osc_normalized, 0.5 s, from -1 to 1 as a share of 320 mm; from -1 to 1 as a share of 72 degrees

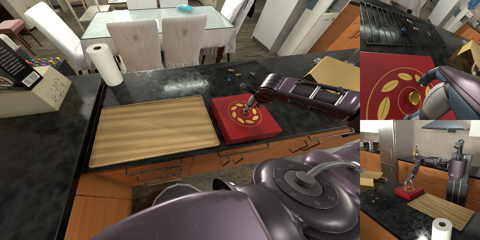R 372 -450 94, -5 16 -99, 54 -82 -16, 64, tips 12 2 105, 20 75 105, 6 83 106, -8 34 55, -18 33 50. Base. Head -19 56. Camera 118 -27 548, 53 -18 -83, -32 -95 0

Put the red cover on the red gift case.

[-0.189, 0.031, 0.225, -0.113, -0.030, 0.004, -0.51, 0.000, 0.000, 0.000, 0.000, 0.000, 0.000, 0.000, -0.011, 0.000, 0.000, 0.000, 0.000, 0.000, 0.000, 0.000, 0.000, 0.000, 0.000, 0.000, 0.000]
